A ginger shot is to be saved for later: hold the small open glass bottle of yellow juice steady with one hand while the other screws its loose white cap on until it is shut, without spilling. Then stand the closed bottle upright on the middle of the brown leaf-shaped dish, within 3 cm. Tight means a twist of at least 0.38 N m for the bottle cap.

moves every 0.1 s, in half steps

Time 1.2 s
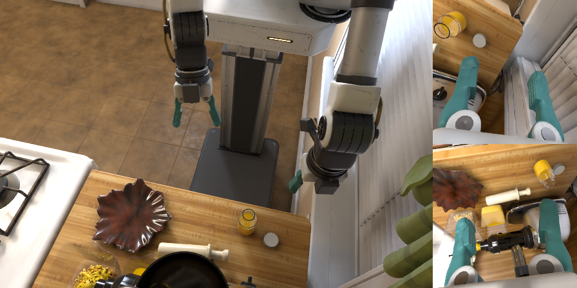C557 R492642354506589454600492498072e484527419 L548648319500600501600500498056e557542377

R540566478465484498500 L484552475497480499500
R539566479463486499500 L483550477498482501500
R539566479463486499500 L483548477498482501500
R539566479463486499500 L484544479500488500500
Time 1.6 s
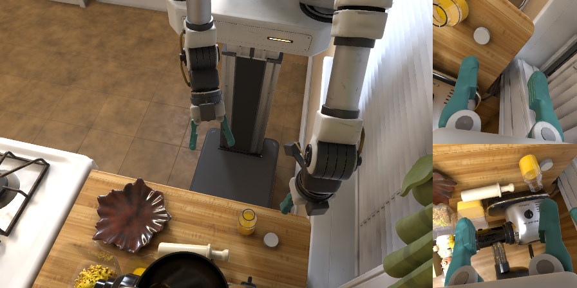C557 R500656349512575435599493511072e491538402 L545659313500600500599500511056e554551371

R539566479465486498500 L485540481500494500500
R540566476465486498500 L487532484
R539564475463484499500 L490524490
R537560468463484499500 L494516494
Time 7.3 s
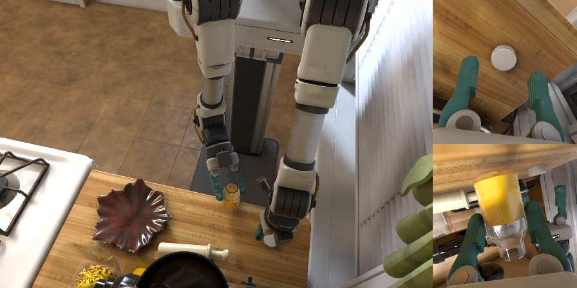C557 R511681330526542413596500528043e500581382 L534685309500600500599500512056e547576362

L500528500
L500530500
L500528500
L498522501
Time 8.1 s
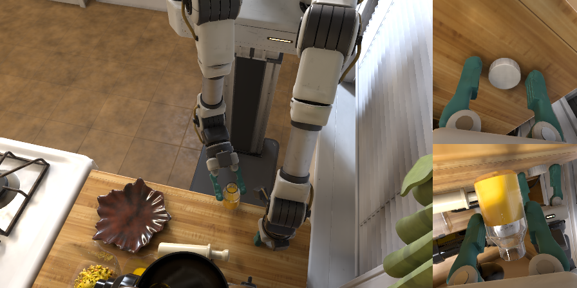C557 R511681330526542413596500528043e500581382 L534694308500600501599500512050e547585361

hold
hold
L499498503500500500460
L499498503500500500460
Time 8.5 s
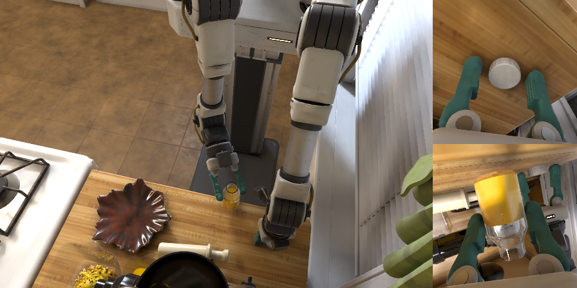C557 R511681330526542413596500528043e500581382 L534694308500600501599500512050e547585361

L499498503498500501460
hold
L501498502500500500460
L501498502500500500467
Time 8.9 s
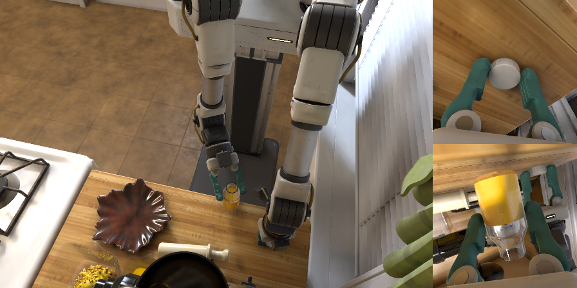C557 R511681330526542413596500528043e500581382 L534694308499600500599500512033e547585361

hold
hold
L499492503
L498482505
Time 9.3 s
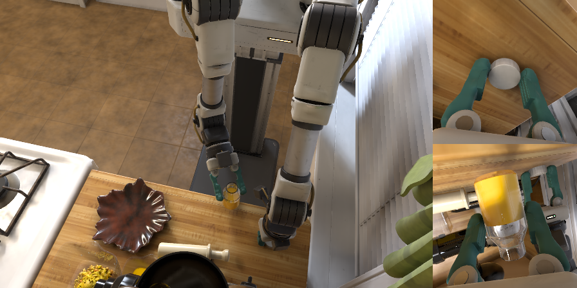C557 R511681330526542413596500528043e500581382 L534694308499600500599501512033e547585361

L497466506499498498500
L497448506501492497500
L495432507502476499500
L493424508500450500500
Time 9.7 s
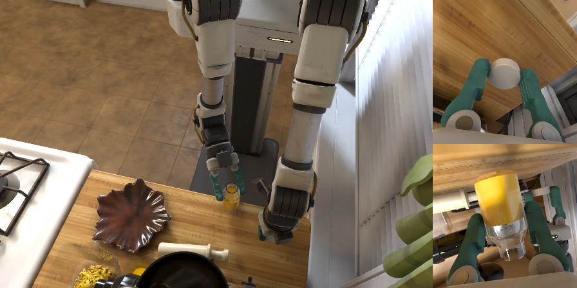C557 R511681330526542413596500528043e500581382 L533683309500600500597500524033e546576362

L492424511500430500500
L488426516500424500500
L478432523502422499500
L468442533502422499500
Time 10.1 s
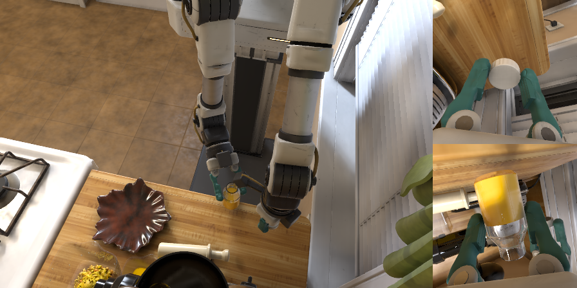C557 R511681330526542413596500528043e500581382 L531670311500600500575500566033e541563368

L458458543500422500500
L452476551500422500500
L448490555500424500500
L446498556500424500500
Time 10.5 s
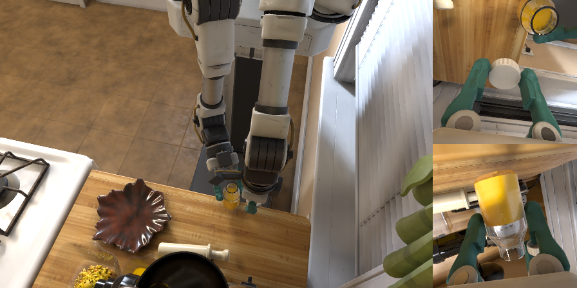C557 R511681330526542413596500528043e500581382 L520664322500600500523500597033e533557377

L449502553500428500500
L455502547500436500500
L465500540500454500500
L475500529
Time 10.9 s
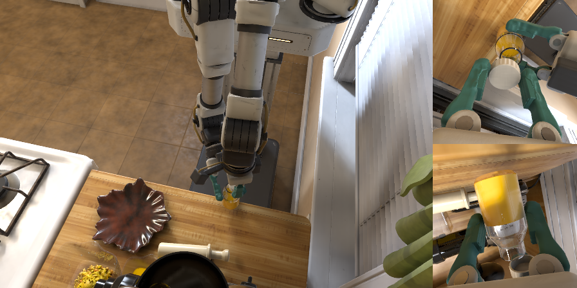C557 R511681330526542413596500528043e500581382 L511665331500600500483500599033e525556384

L487500518
L495498507501500502500
L499498503
L501498502500500500500
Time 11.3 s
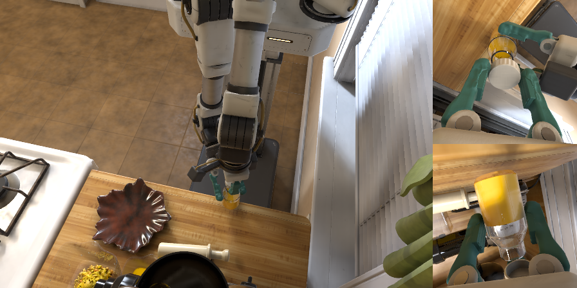C557 R511681330526542413596500528043e500581382 L510665332500600500483500598033e524556385

hold
hold
L498506501e506506490
L498512496e508510485
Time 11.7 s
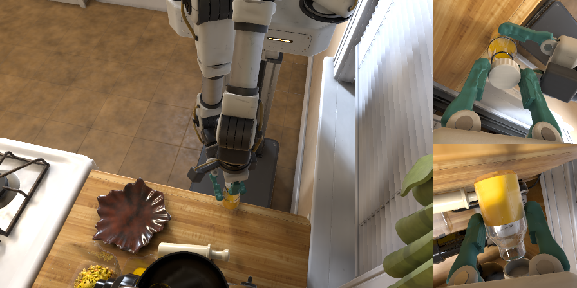C557 R511681331526542413596500528043e500581382 L510666332500600500483500598033e524556385

L498514496e507512483
L499512498e504512486
L500512500e501512490
L501510502e501510493
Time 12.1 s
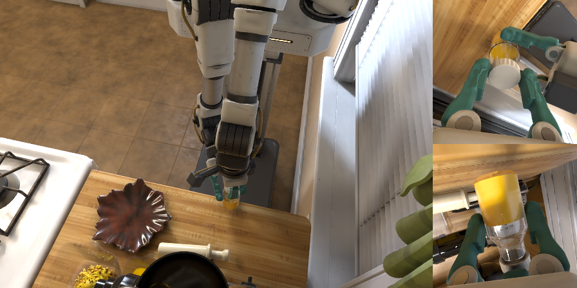C557 R511681330526542413596500528043e500581382 L510669331500600500483500598033e525558382

L499508503
L499508503
hold
L501502502
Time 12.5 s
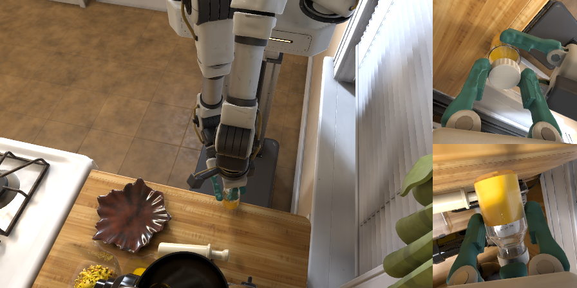C557 R511681330526542413596500528043e500581382 L510670331500600500483500598033e525559381

hold
hold
L502500504
L502504504500502500500
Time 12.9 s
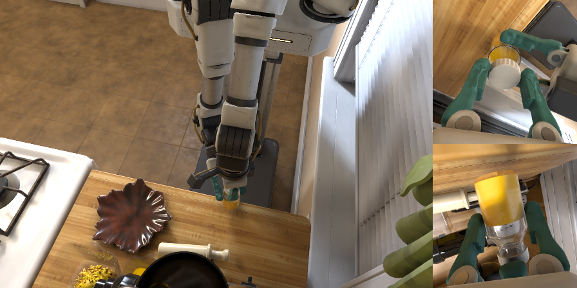C557 R511681330526542413596500528043e500581382 L510671331500600500483500599033e525559381

L501504502500522500500e509504488
L501500502500546500500
L501500502500576500500
L502500504500598500500
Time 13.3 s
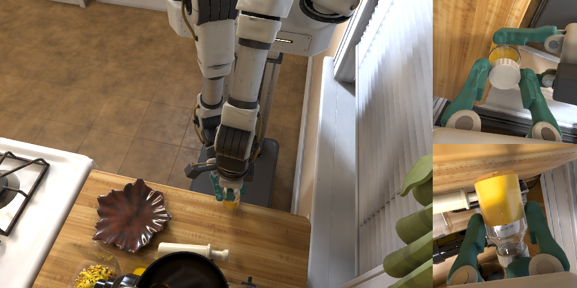C557 R511681330526542413596500528043e500581382 L510671331500600500522500597033e528559379

L502500504500608500500
L502500504500610500500
L501500502500612500500
L501500502501612502500
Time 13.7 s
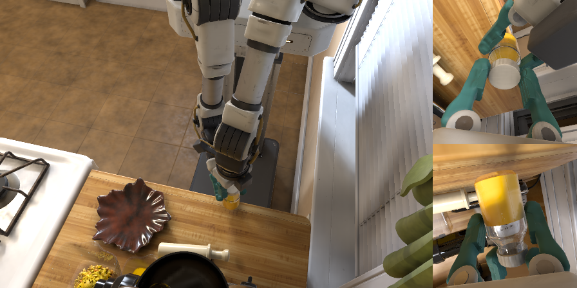C557 R511681330526542413596500528043e500581382 L510671332501600500585499553033e533558376

L501500502499612503500
L501500502498612501500
L500500500498612501500
L500500500500610500500
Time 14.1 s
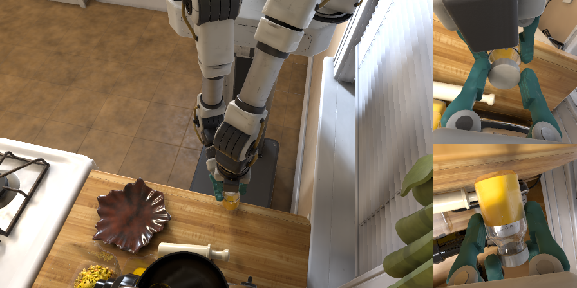C557 R511681330525542413596500528043e500581382 L510671332501600500597499477033e538558373

R502496504500498500500 L500500500499612503500
L500500500499610503500
L500500500499612503500
L498500501499612503500
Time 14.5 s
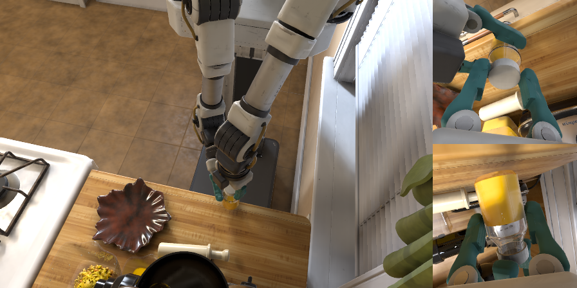C557 R511681330526542413596501529043e500581382 L511671331500600500552500414033e544559369

L498500501498610501500
L496500502500610500500
L496500502501612502500
L496500502501612502500
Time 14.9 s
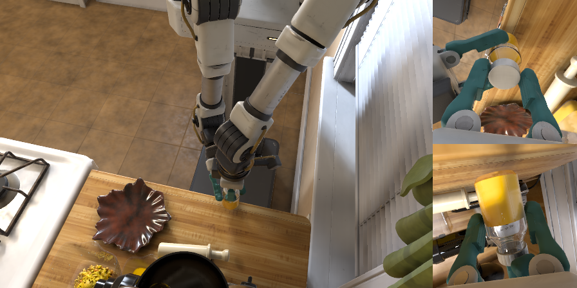C557 R511681330526542413596500529043e500581382 L510671331501600500485500401033e549561366

L496500502499612503500
L496500502499610503500e532520483
L496500502499610503500
L496500502501606502500
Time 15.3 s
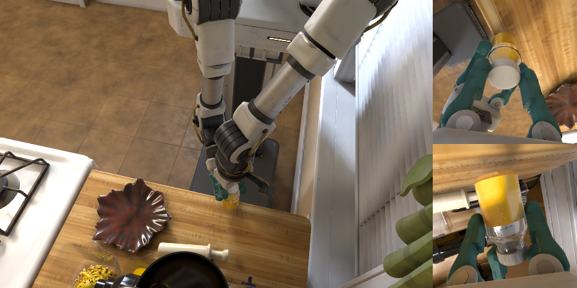C557 R511681330526542413596501529043e500581382 L510671331500600500414500449033e555564363

L496502502501594502500
L497500504499578503500
L499500503498548501500
L497500504498522501500
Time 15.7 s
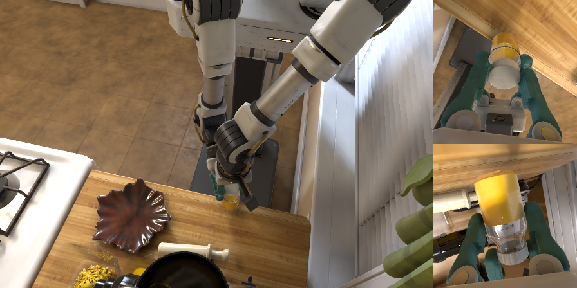C557 R511681330524542413596500527042e500581382 L510672331501600500401501490033e558566362

L497500504
hold
L497500504501504502519
hold
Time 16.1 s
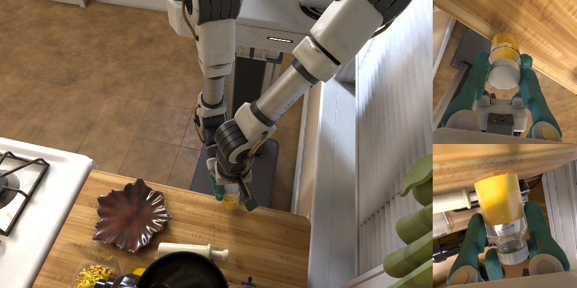C557 R511681330524542413596500527042e500581382 L510672331500600500400500491033e559566362

hold
L497500504500502500500
L497498504
hold
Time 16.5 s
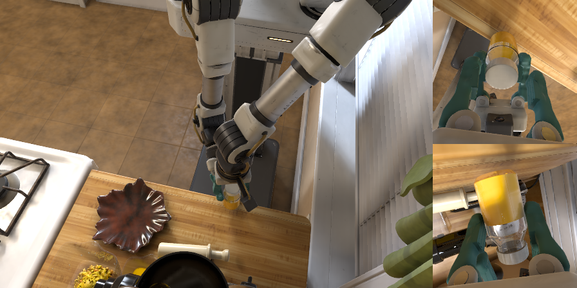C557 R511681330526542413596500529042e500581382 L510672331500600500400500492052e558566362

L501496502
L502486504
R499498503 L502470504
L502446504
